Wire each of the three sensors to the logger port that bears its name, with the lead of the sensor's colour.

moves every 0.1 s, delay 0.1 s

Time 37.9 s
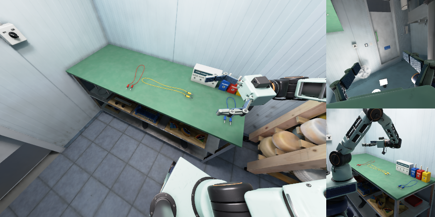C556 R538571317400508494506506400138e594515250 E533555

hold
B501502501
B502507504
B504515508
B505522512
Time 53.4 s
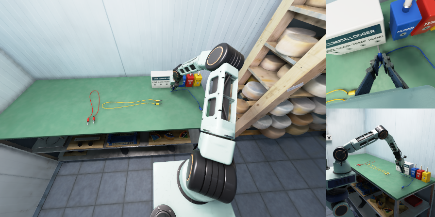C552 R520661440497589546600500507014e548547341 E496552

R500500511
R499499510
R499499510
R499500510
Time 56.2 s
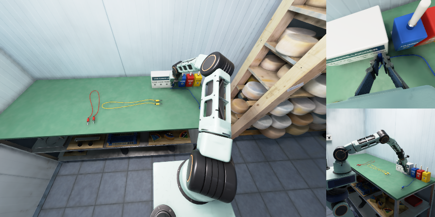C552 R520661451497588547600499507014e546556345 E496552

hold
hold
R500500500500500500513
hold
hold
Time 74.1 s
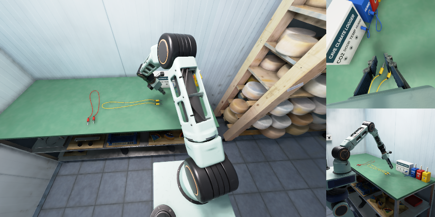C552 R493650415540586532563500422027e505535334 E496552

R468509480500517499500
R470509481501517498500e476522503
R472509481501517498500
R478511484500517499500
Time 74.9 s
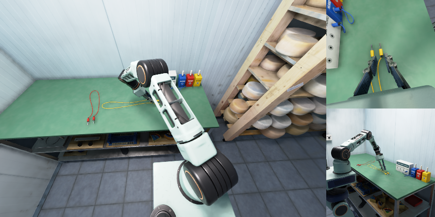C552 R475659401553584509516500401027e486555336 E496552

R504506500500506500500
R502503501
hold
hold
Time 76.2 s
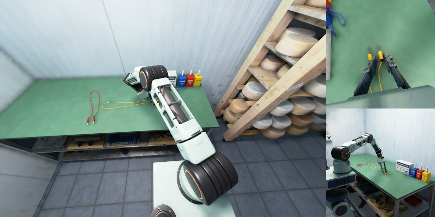C552 R480668403554584505509500400027e486563340 E496552

R503504500
hold
hold
R502503500500500500490
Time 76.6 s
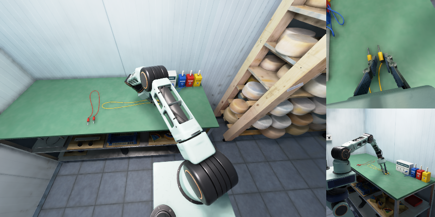C552 R481670403554584505509500400027e487563340 E496552

R502502500500500499490
R501503500499500499490
R500502500499500500482
hold
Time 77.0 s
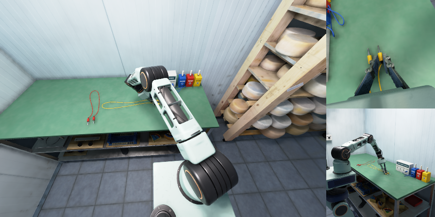C552 R481670403555584505509500400016e486564340 E496552

R500502499500500500500
hold
hold
R500500499500499500500
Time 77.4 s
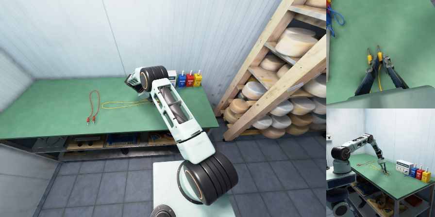C552 R481670403555584505509500400014e486564340 E496552

R499496499500497500500
R497487500500495500500
R495478500500492500500
R497473501500488500500
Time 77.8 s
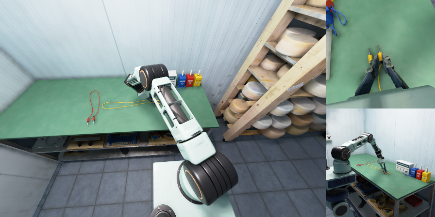C552 R481667403554584508513500401014e487560339 E496552

R503473503499486500500e513468491
R515477506499485500500
R528484510499485500500
R539489513500484500500
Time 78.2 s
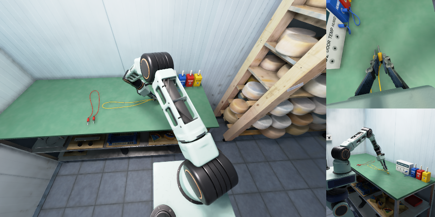C552 R482656404552584518533500406014e491547335 E496552

R545493514500485501500
R548495515500485501500
R549496516500485500500e533481497
R549496515500484500500
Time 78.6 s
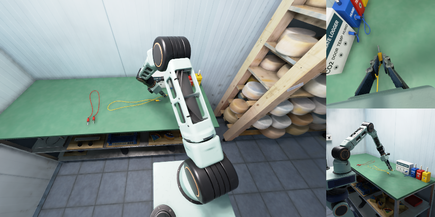C552 R501653410546584529554500416014e503536333 E496552

R549496515500484500500
R548496515500485500500
R548498516501485500500
R548500516501485501500
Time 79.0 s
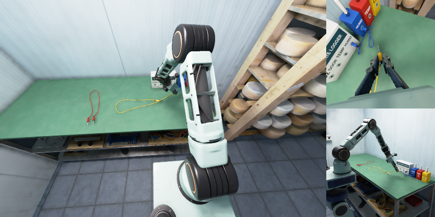C552 R523651417538584539573499431014e517529332 E496552

R548501515500484501500e536497500
R549502515500484500500e538501501
R548504516501485500500e540505501
R548504516501485500500
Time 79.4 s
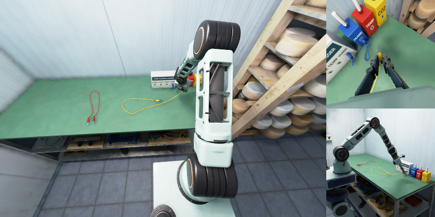C552 R544652423527584547587500451014e532528332 E496552

R548503516501484500500
R547503516501484500500
R546503517501484500500
R541505518501484500500
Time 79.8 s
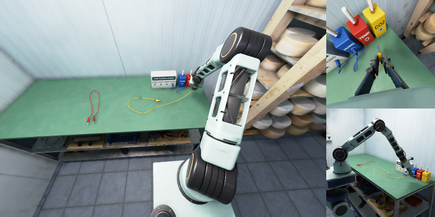C552 R565654430515584552596499472014e555534331 E496552

R532507519501484500500
R521509519501485500500
R510511518501487500500
R503510514501489500500
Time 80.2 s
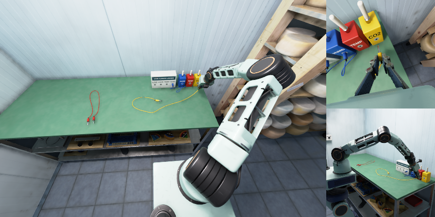C552 R579657438503584553600500495014e582552326 E496552

R501508510501493500500
R500504505501496500500
hold
hold
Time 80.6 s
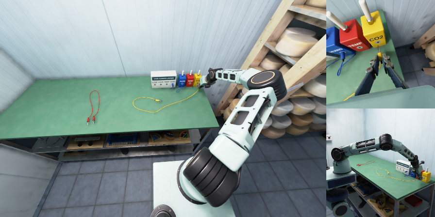C552 R580661442496584554600500507014e587563326 E496552

R502501503499499499500
R503501507499498499500
R501501509
R500500509
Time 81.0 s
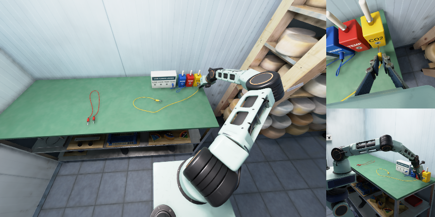C552 R581661443496585553600499509014e587565327 E496552

R499500509
R499500510
R499500510501500500500
R499499510
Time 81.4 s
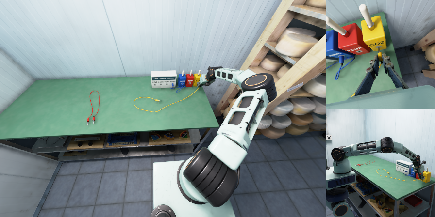C552 R581661448496585553600499509014e585568329 E496552

R499498511502500500500
R499498513
R499497512503500500500
R498497514
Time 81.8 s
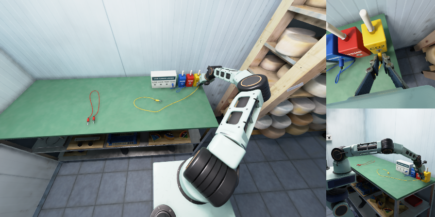C552 R581661451496585553600499509014e583571332 E496552

R498497516
R498497517
R499497515
R499497513
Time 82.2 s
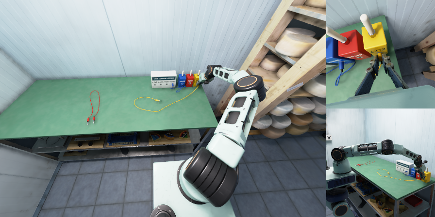C552 R580661453496585553600499509014e581573334 E496552

hold
hold
R499498507
R499499503502500500500
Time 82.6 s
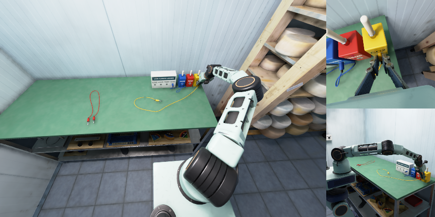C552 R580661454496585553600500509014e581574335 E496552

R499499499
R499500497500499500500
R500500496
hold
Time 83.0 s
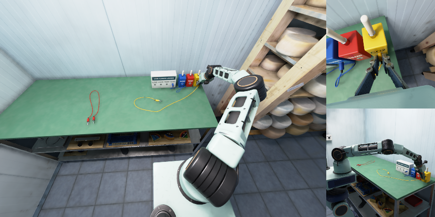C553 R580661453496584554600499509014e582572333 E496552

hold
R500499499500500500500
hold
R500499499
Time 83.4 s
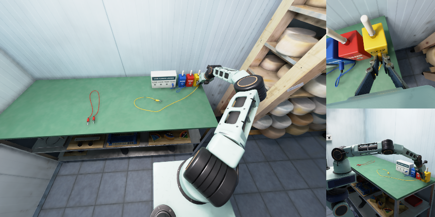C552 R580661453496584554600499509014e582572333 E496552

hold
R500500500
hold
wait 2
R500500500500500500513
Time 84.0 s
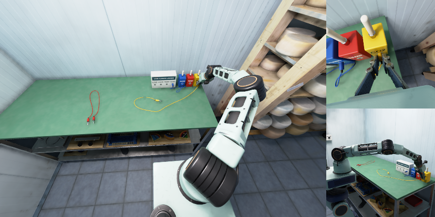C552 R580661453496584554600499509014e582572333 E496552

hold
hold
hold
R500499499
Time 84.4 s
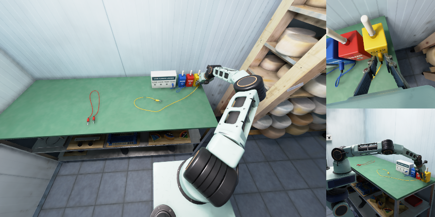C552 R580661453496584554600499509027e582572333 E496552

R500495495
R500491490499500500500
R501484487
R499480486500502500500
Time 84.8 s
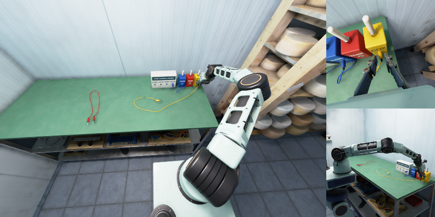C552 R580658450496585553600499509027e583569331 E496552

R497480484500506500500
R494485483499510500500
R490492485499513501500
R488497487499516501500
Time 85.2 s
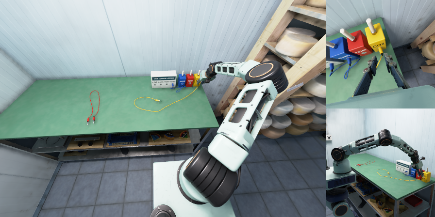C552 R579651444502584554600499498027e582555327 E496552

R489499487498517500500e468472507
R489499487498518500500e466475507
R489499487499518500500e464478508
R488499487499518500500
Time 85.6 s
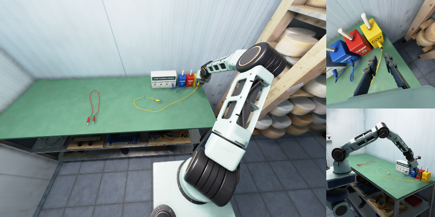C552 R574650438515585551596500472027e569543330 E496552

R488499487499518500500
R489499487499518500500
R489499487499518500500
R488500487499518500500
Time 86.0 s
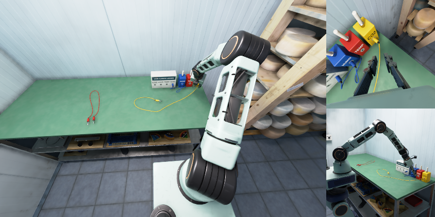C552 R569649432528585545585500448027e553535332 E496552

R489499488499518500500
R489500488499518500500
R489502488499518500500e484503505
R489503488499518500500
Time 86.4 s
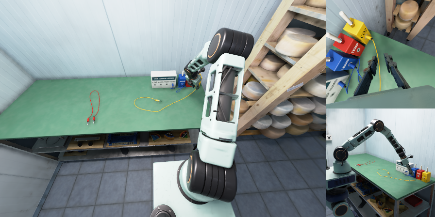C552 R564649427538585535568500427027e542534334 E496552

R489504489499518500500
R489504488499518500500
R490504489500518500500
R490503489500517500500
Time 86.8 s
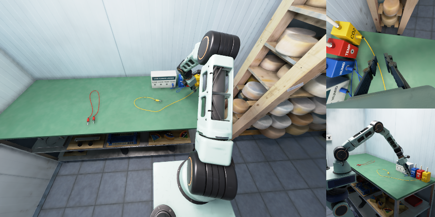C552 R559650422546586523546500411027e536536337 E496552

R489504488499517500500
R490504488499518500500
R490503489500518501500
R489504489500518501500
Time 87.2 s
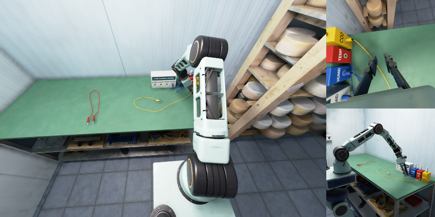C552 R555652417550586510520500402027e530539339 E496552

R489504489500518500500
R490503489499517500500e496511506
R491503490499515500500e498510505
R493502492500513500500
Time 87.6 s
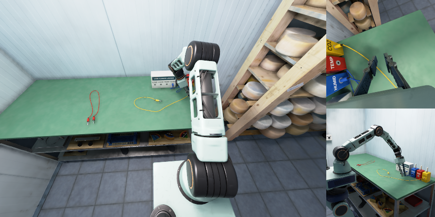C552 R550653412551586497494500400027e527544342 E496552

R494502494500509500500
R497501496500505500500
hold
R500500500500501500500
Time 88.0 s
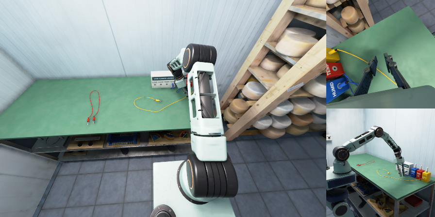C552 R548654410550586491482500402027e526546343 E496552

hold
hold
hold
B500502500
B501506500
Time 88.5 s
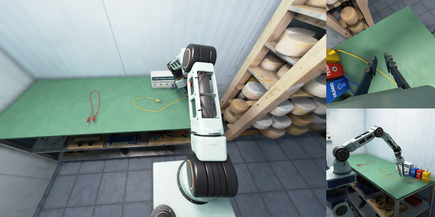C552 R548654410550586491482500402027e526546343 E496552

R499500500 B502511500
B502515500
B502519500
B503523500
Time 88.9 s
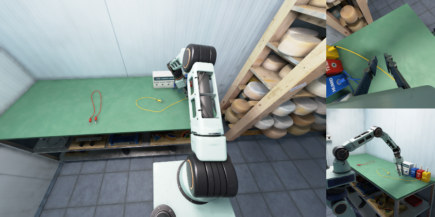C552 R548654410550586491482500402027e527546343 E496552

B503526500
B504529500
B504531500
B504533500
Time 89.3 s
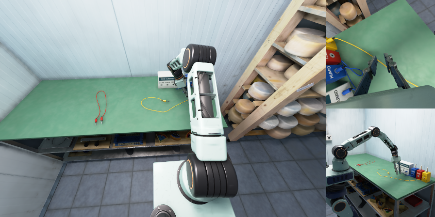C552 R548654410550586491482500402027e528546343 E496552

B504535500
B505537500
B505538500
B505537500
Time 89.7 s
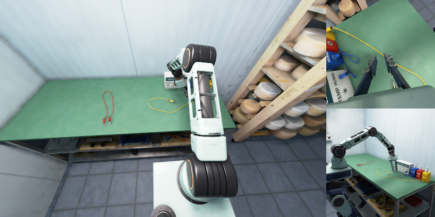C552 R548654410550586491482500402027e528546343 E496552

B505537500
B505536500
B505536500
B504534501
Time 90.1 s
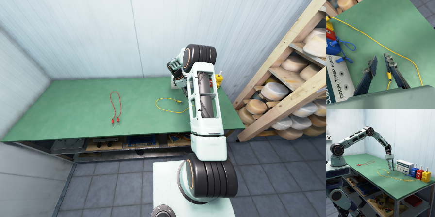C552 R548654410550586491482500402027e528546343 E496552

B504532501
B504530500
B504527499
B503523500
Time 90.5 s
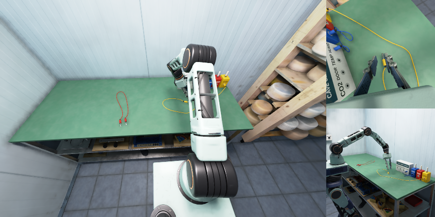C552 R548654410550586491482500402027e527546343 E496552

B502520500
B502516500
B502512500
B501508500
